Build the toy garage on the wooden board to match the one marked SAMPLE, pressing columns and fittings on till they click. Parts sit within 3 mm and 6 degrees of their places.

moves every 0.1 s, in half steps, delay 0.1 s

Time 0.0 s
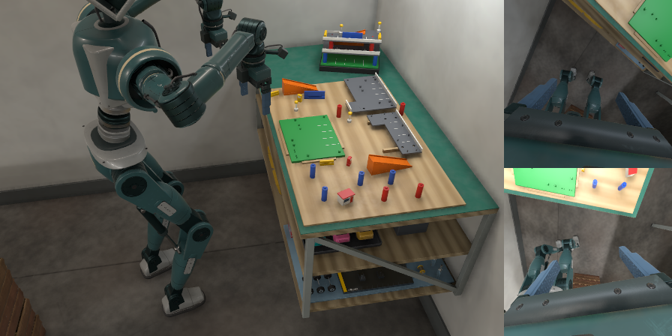C541 R493685533500600500550499414110e453643471 L458699621500600500551500414110e420650686

hold
R500506500 L500506500
R500518500e500518500 L500518500e500518500
R500534500e500534500 L500534500e500534500
R500546500e500544500 L500546500e500546500
R500552500e500546498 L500552500e500548500
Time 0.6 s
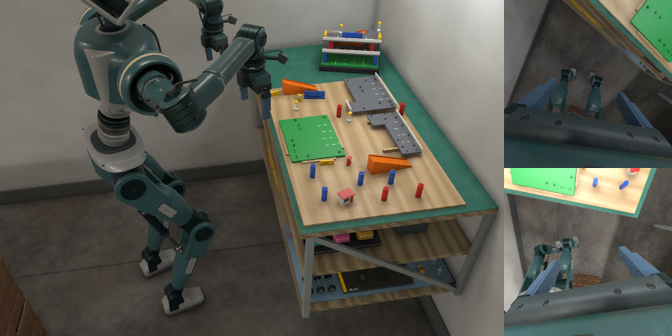C541 R493691533500600500550499414110e453646471 L458704621500600500551500414110e420653686

R500548500e500546500 L500548500e500546500
R500544500e500546500 L500544500e500544500
R500544500e500544500 L500542500e500544500
R500536500e500540500 L500536500e500540500
R500522500e500530502 L500522500e500528498
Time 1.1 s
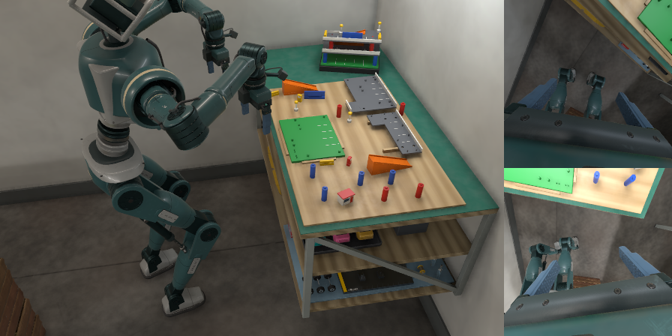C541 R493703533500600500550499414110e453659470 L458716621500600500551500414110e420666686

hold
hold
hold
hold
hold
R500500500 B501499497
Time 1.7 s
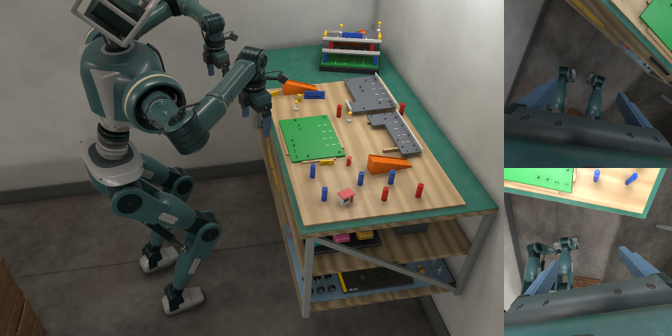C541 R493705533500600500550499414110e453662471 L458718621500600500551500414110e419669686

B506498489
B512495478
B518492466
B523489454
B528487444
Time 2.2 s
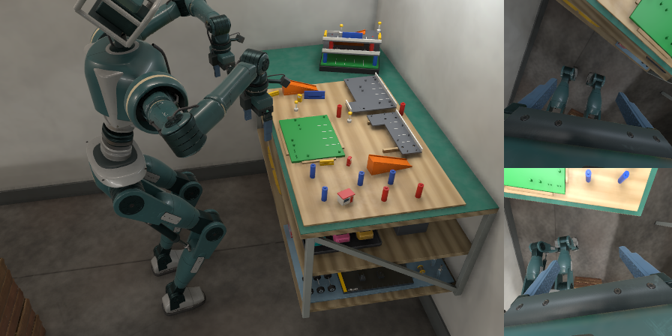C541 R494705527501600499545499411110e451662467 L465718617500600499546499411110e431669684

B533484436
B536482430
B538481425
B539480422
B539480421
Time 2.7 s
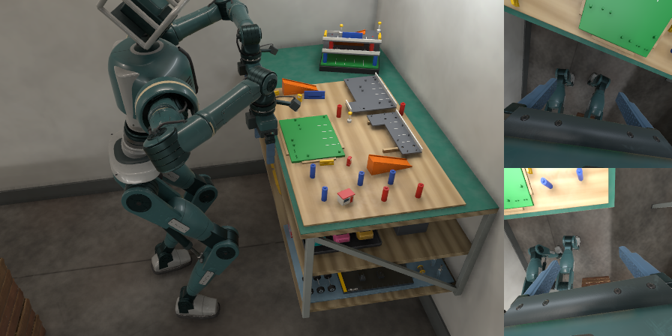C541 R498705502500600500522499403110e442662454 L491718596500600500523500403110e473669669

B539480422
B538481424
B536482429
B532484435
B528487444
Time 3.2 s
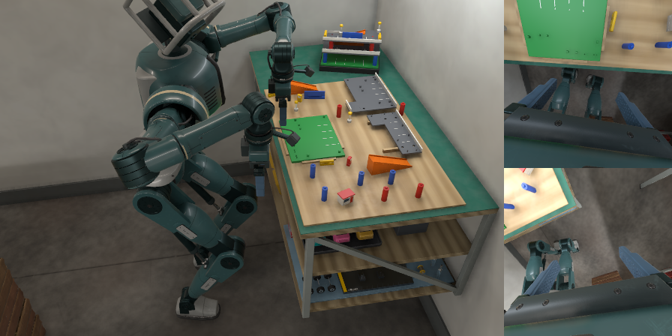C541 R494705472500600500494500400110e427662442 L514718564500600500495500400110e518669640

B524489453
B518492464
B512494475
B506497487
hold
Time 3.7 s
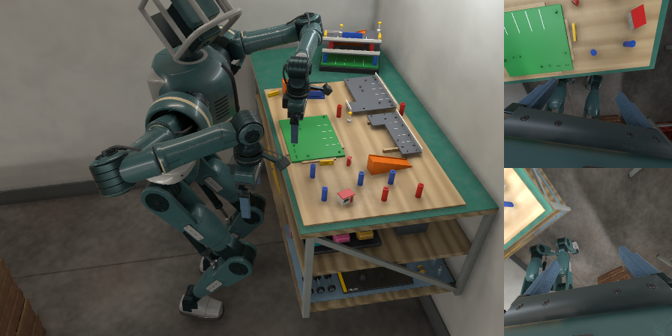C541 R488705456500600500478500402110e417662437 L523718544500600500479500402110e538669618

hold
hold
hold
L504500499500500500460
L521500495500500500460
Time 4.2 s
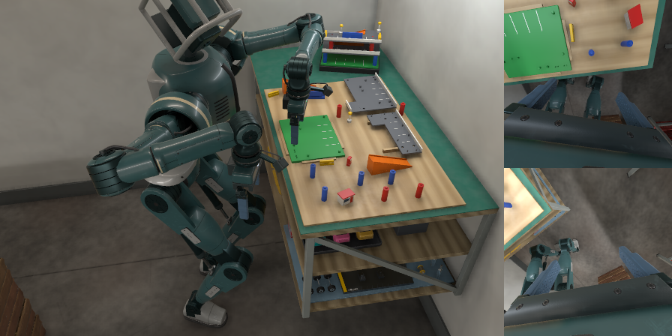C541 R488705456500600499477499403110e416662437 L523718543500600500478500402110e539669617

L545502489500498500460
L572518483500496500460
L594536480500496500460
L606546477500494498460
L608550476500494498464
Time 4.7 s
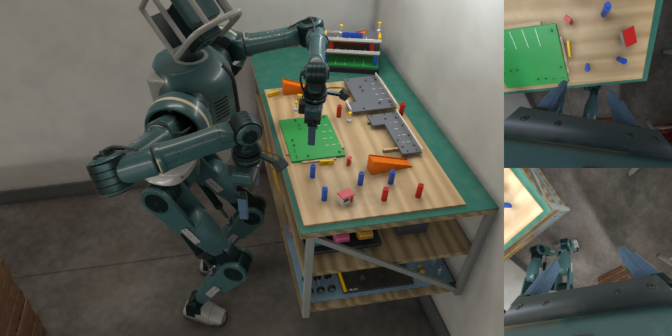C541 R488705456500600499477499403110e416662437 L537722540499600500480499402069e540673615

L606550477500494498500
L606548477500494498500
L600546477
L588546479500496498500
L562544485
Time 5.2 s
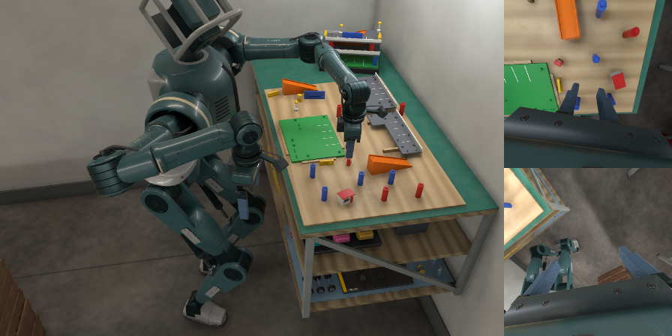C541 R488705456500600499477499403110e416662437 L565735533499600500485500401033e539681603

L539538490
L518524495
hold
hold
L502500500
